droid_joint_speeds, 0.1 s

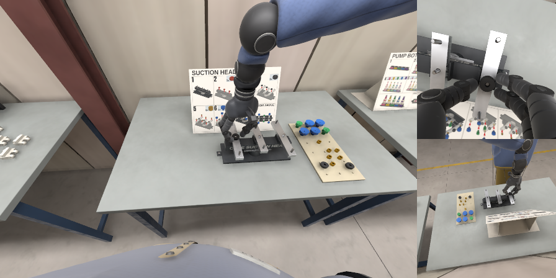R joints 121 25 -110 129 -68 17 81, 559 -36 129, 0 0 -100, -37 93 0, 30, tips 0 -27 177, 15 25 178, -15 25 178. Torso joints 614. Base. Camera 133 8 576, 65 10 -76, 16 -99 0

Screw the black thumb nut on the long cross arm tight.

[0.05, 0.00, -0.06, -0.01, 0.09, 0.01, -1.83, 0.80, 0.000, 0.000, 0.000, 0.000, 0.000, 0.000, 0.000, 0.000, 0.000, -0.003, 0.000, 0.000, 0.00]
